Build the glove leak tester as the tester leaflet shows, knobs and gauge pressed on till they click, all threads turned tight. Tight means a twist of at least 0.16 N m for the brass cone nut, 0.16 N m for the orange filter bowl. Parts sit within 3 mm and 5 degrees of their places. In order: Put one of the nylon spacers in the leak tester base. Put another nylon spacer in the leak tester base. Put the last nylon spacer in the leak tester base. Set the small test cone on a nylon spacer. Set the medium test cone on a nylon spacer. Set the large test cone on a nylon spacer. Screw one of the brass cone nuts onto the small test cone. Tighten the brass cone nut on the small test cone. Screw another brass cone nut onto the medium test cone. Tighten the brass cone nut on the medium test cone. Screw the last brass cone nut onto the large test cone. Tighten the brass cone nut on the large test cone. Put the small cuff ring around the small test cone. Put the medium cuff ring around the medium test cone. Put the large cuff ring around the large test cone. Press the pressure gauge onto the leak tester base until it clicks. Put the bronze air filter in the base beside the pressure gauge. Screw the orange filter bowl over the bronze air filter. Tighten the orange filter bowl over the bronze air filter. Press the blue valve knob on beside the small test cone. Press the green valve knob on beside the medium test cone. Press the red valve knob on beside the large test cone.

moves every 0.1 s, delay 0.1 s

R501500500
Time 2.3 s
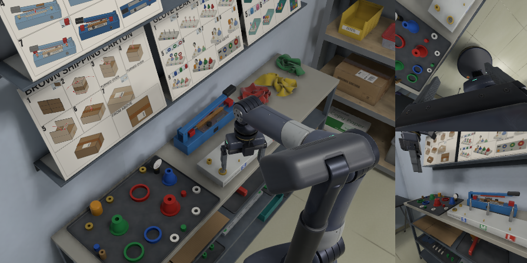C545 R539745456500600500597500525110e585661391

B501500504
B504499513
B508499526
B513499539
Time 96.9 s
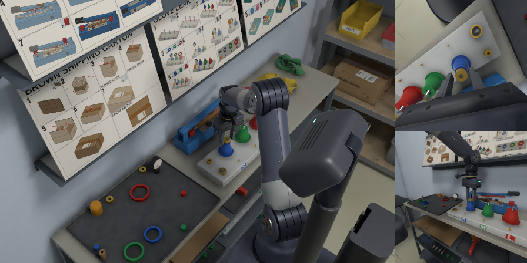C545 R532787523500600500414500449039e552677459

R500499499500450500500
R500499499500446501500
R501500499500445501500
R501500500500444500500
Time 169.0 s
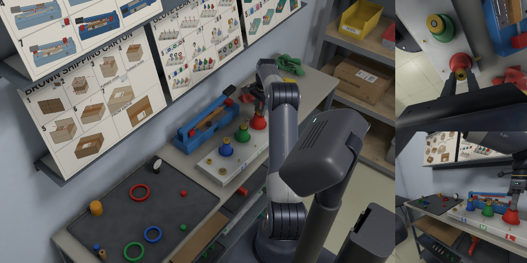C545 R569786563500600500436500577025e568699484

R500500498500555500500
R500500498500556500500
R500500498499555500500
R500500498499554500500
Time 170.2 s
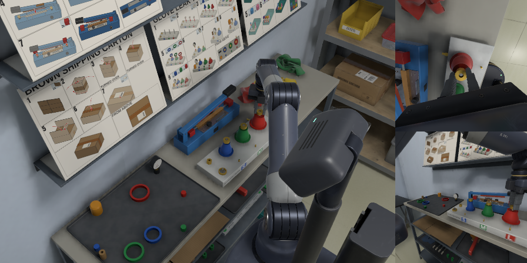C545 R569786563500600500597500476025e568699484

R500500498499555500500
R500500498499554500500
R500500498500554500500
R500500498500555500500
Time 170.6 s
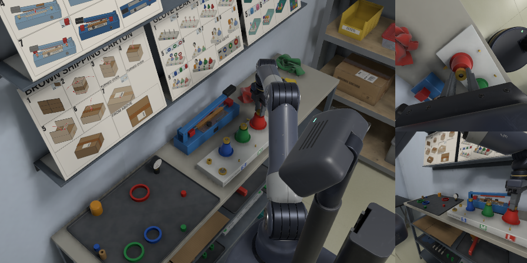C545 R569787563500600500538500407025e568699484

R500500498499555500500
R500500498500555500500
R500500498500555500500
R500500498499555500500
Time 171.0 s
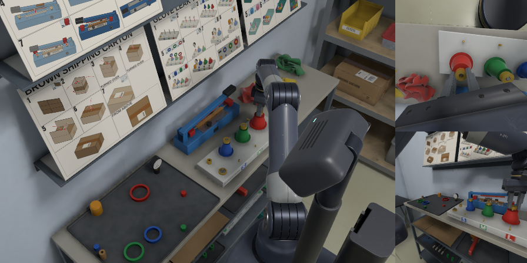C545 R569787563500600501457501410025e568699484

R500500498500553500500
R500500498500545500500
R500500498499535500500
R500500498499519500500
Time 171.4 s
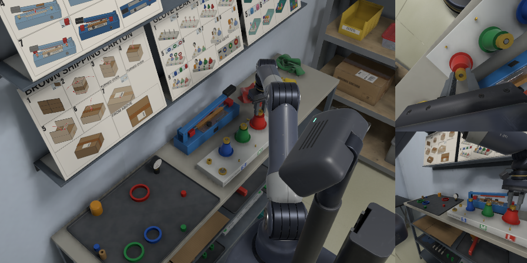C545 R569787563500600500409500459025e568699484

R500500498500506500514
hold
hold
R500498500
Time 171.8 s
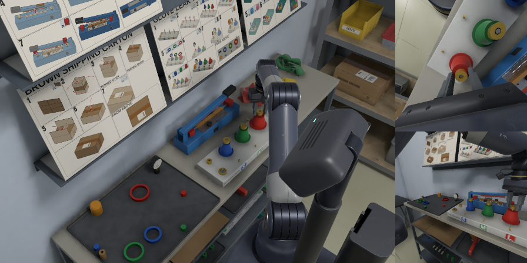C545 R569787563500600500402500482035e568699484

R500499500500497500500
R500499499500486500500
R500499499500473500500
R500499499500459500500
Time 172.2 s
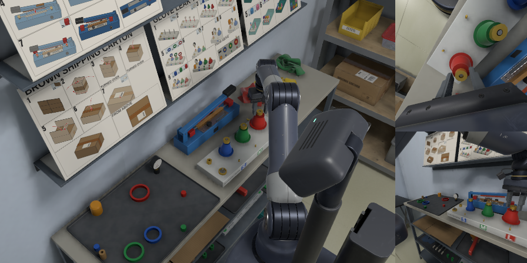C545 R569787563500600500403500477039e568699484

R500499499500450500500
R500499499500445500500
R500499499500446500500
R500499499500445501500
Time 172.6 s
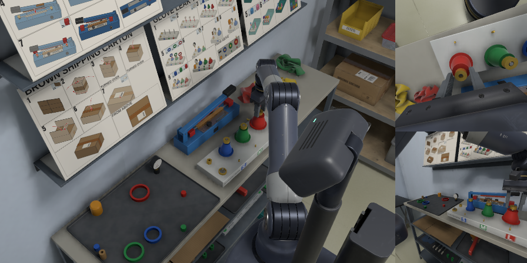C545 R569787563500600500444500417039e568699484

R500499499500444501500
R501499499500445500500
R500500499500445500500
R500499499500444500500
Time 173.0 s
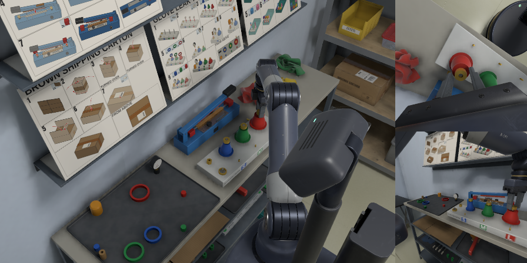C545 R569787563500600500524500403039e568699484

R500499499500444500500
R500499499500445500500
R500500499500445500500
R500499499500444501500
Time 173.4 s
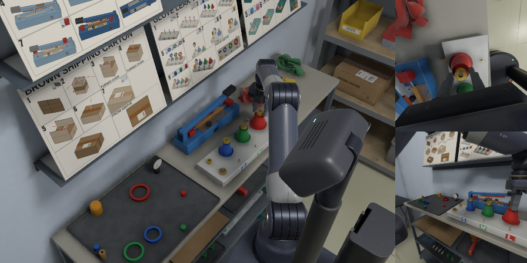C545 R569787563500600500582500443039e568699484

R500499499500445501500
R500499499500445500500
R500500499500446500500
R500499499500445500500
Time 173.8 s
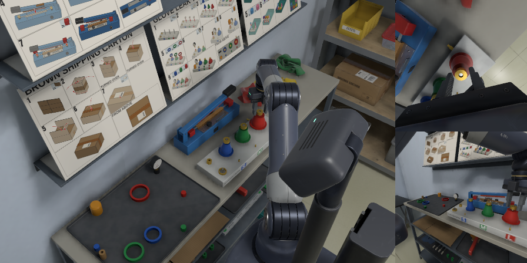C545 R569787563500600500594500534039e568699484

R500499499500444500500
R500499499500446500500
R500500499500446500500
R500499499500444500500
